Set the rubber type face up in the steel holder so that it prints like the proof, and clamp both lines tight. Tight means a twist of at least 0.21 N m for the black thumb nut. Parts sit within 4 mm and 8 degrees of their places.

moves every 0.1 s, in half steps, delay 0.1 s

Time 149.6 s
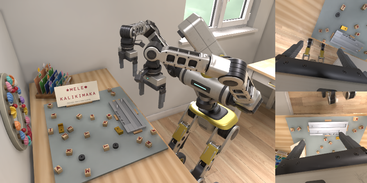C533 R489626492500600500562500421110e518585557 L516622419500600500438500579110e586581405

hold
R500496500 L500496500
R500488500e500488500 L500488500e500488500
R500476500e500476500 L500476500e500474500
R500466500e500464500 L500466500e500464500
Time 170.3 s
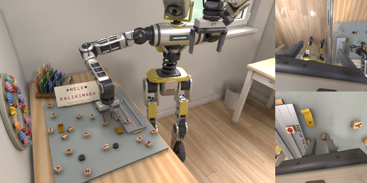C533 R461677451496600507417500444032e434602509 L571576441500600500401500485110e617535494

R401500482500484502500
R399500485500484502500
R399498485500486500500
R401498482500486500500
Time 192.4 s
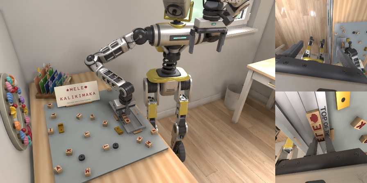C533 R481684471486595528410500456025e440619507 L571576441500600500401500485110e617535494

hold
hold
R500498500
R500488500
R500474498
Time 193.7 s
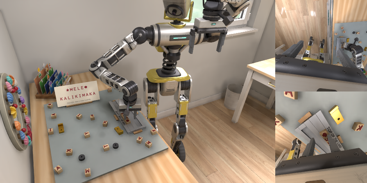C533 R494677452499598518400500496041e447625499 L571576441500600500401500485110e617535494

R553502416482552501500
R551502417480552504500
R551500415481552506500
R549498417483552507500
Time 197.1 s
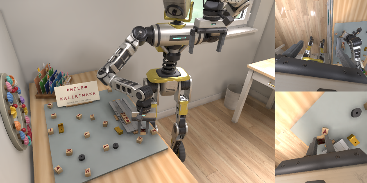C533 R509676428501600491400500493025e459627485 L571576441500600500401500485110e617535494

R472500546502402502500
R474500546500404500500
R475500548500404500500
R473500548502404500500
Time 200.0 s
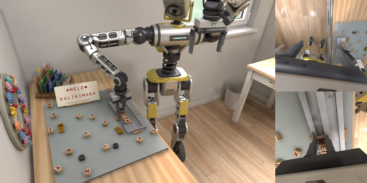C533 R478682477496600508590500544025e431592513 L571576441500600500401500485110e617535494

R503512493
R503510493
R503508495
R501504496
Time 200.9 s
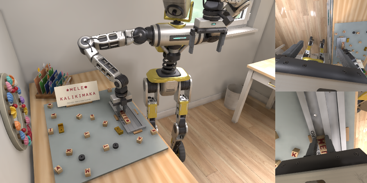C533 R479684475496600508590500544037e432596512 L571576441500600500401500485110e617535494

hold
R500488500
R500468500500502500500
R494458503498512502500
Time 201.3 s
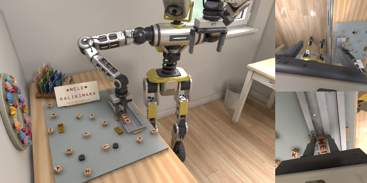C533 R479683475496600508590500544038e432595512 L571576441500600500401500485110e617535494

R481464510499532504500
R471472518497552505496
R464478523497566507500
R457482529500578508500
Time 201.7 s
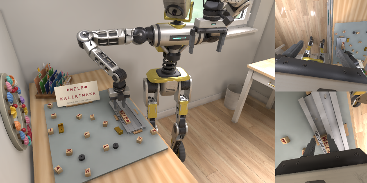C533 R475676477496600507597503523034e431587516 L571576441500600500401500485110e617535494

R451482532500586508500
R450480534500590510500
R450480534502592510500
R452480534504594509500
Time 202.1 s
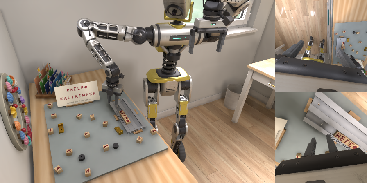C533 R465671484494599510592509462034e431573522 L571576441500600500401500485110e617535494

R450478534505594507500e511458537
R452478534507592507500
R452478534509592504500
R453480533511592504500
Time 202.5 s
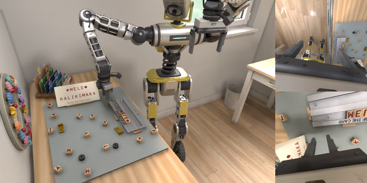C533 R454667491498598517545516412034e433563530 L571576441500600500401500485110e617535494

R453480533511592502500
R455480533510590500500
R455478531510590500500
R455478529510592498500
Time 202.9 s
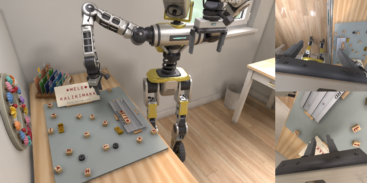C533 R444662499511597522478524405034e437556536 L571576441500600500401500485110e617535494

R455478529509592496500e510488533
R457478529509590494500
R456480527507590493500
R454480525504592491500
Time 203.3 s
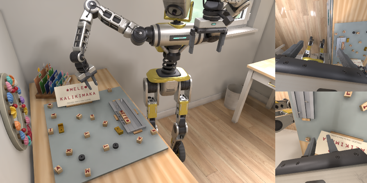C533 R435657505527595516424531443034e439553542 L571576441500600500401500485110e617535494

R454478525504592491500
R454480523502590491500
R451486522500592490500
R449492522498592490500
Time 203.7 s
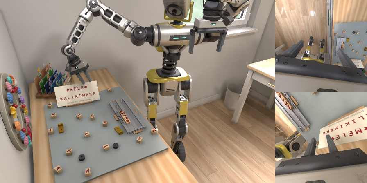C533 R424653510538593495408538505034e441552549 L571576441500600500401500485110e617535494

R445496523498592490500
R447500522496588491500
R453506519495578493500
R460512516495564495500
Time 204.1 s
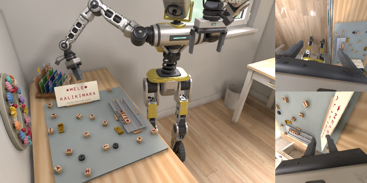C533 R413652515532589468435545561034e443554556 L571576441500600500401500485110e617535494

R470518512497548496500
R477520508498534498500
R485516507498524500500
R491510504498516500500
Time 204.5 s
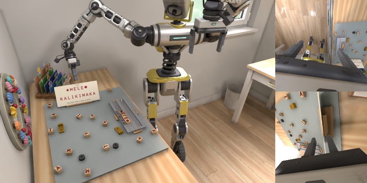C533 R406655518520587455465549580034e443556560 L571576441500600500401500485110e617535494

R494506503500508500500
R496504501500504500500
hold
hold
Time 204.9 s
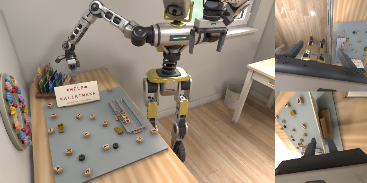C533 R404657519516587453472550582034e443557561 L571576441500600500401500485110e617535494

hold
R504520489
R506538478
R508544476
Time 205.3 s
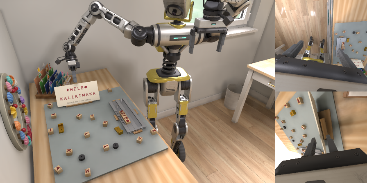C533 R405660517516587453472550582034e443558560 L571576441500600500401500485110e617535494

R506538480
R506526487
R504516491
R501508496
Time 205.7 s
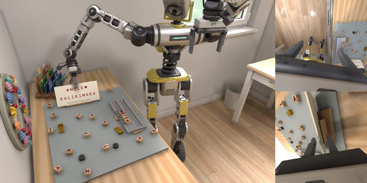C533 R406667513516587453471550582034e439563558 L571576441500600500401500485110e617535494

R502504498
hold
hold
R500500500500500500466
hold
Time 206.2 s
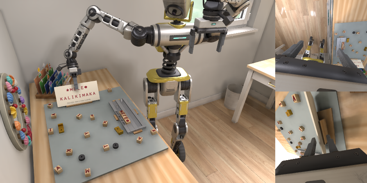C533 R406668513516587453471550582034e439564558 L571576441500600500401500485110e617535494

hold
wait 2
R500498500
R500496500
R500492500
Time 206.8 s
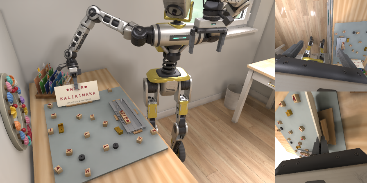C533 R406668513516587453472550582003e439564558 L571576441500600500401500485110e617535494

R500490500
R500494502500504500500
R503498504500508500500
R506498509500516500500
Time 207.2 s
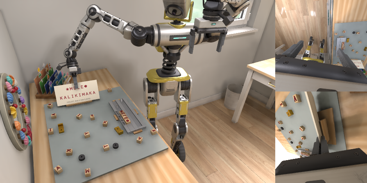C533 R406666513515587453472549583003e440563558 L571576441500600500401500485110e617535494

R508498511500520500500
R511498512500522500500
R510498510500522498500
R506498509500518498500
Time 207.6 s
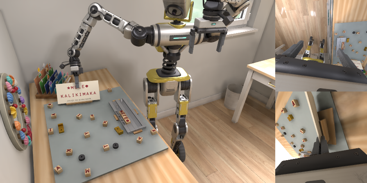C533 R408666515509587452484549586003e442560561 L571576441500600500401500485110e617535494

R503500506500510500500
R502504502500504500500
R500506500
R500506500
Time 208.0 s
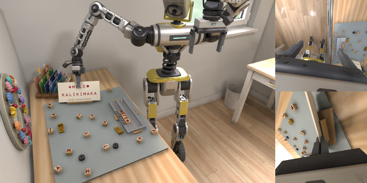C533 R409666516505587451492549587003e443559562 L571576441500600500401500485110e617535494

R500506500498500500531
hold
hold
hold
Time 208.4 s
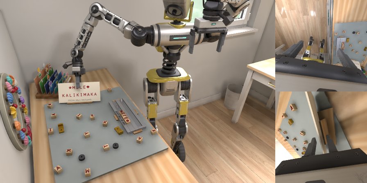C533 R409668516505587450492550586034e443561563 L571576441500600500401500485110e617535494

R500498502
R499490506
R500480512
R499466518
R498456523
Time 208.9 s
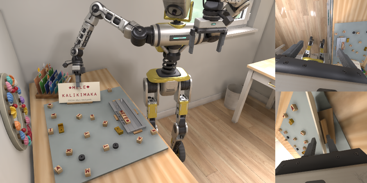C533 R409665517505587450492550586034e444559564 L570576441500600500401500485110e617535494

R497456525
R498464521500500500500
R500480512
R501492504
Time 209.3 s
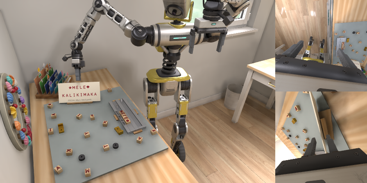C533 R408656522504587451492550586034e449553565 L571576441500600500401500485110e617535494

hold
hold
R486494490505504503506
R470486481509508506500
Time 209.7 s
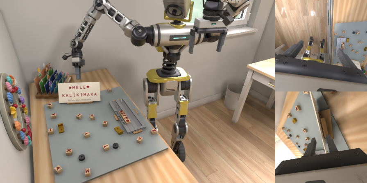C533 R408655523505587451492550586034e449552566 L571576441500600500401500485110e617535494

R460480473514510510500
R455478468516512509500
R446482464518514511500
R437490457521518514500
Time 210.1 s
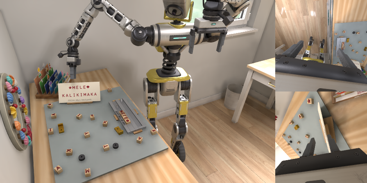C533 R401652518496591459496541591040e447547556 L571576441500600500401500485110e617535494

R430504452523520514500
R427520451525520514500
R432540452525518514500
R437556457523516512500
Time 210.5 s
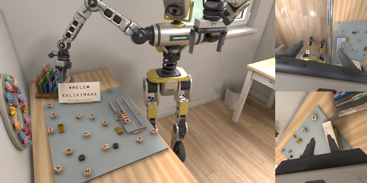C533 R386652508482596477506524597040e442546534 L571576441500600500401500485110e617535494

R442564462520516510500
R447568465520514510500e477580423
R455564468518512509500e481580445
R462556473515510505500
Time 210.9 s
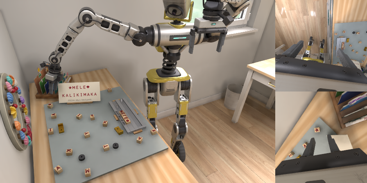C533 R373666499474596495516509598040e436560513 L571576441500600500401500485110e617535494

R470546481511508504500
R479538488509506504500
R488528492505504503500
R495520497
